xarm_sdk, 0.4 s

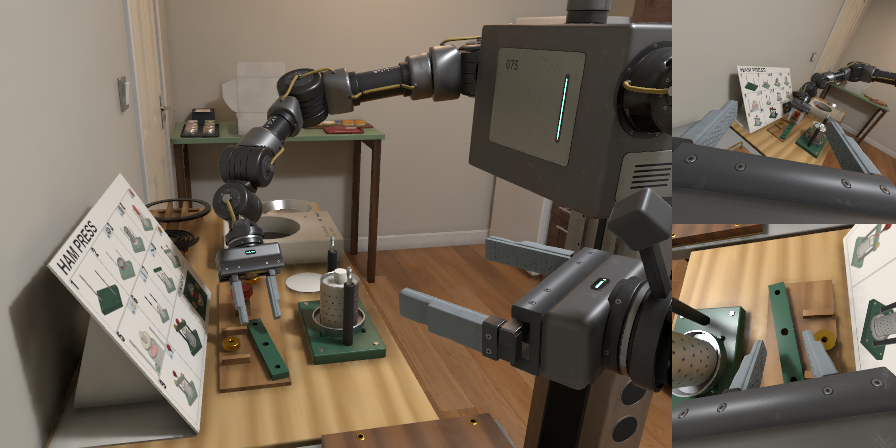R 585 -54 900, -6 67 -74, 100 8 0, 46. L 496 418 1179, 45 -89 -7, -89 -45 9, 110. Camera 715 763 1364, -29 -89 -34, -95 30 2
right.set_servo_cartesian([584.8, -54.2, 899.9, -179.9, -42.1, 94.8])
right.set_gripper_position(357)
left.set_servo_cartesian([496.4, 418.5, 1178.8, 128.8, -83.6, -11.9])
left.set_gripper_position(850)

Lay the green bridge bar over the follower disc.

right.set_servo_cartesian([583.9, -35.9, 880.0, -179.9, -42.0, 94.7])
left.set_servo_cartesian([496.7, 418.7, 1178.7, 128.7, -83.6, -11.8])
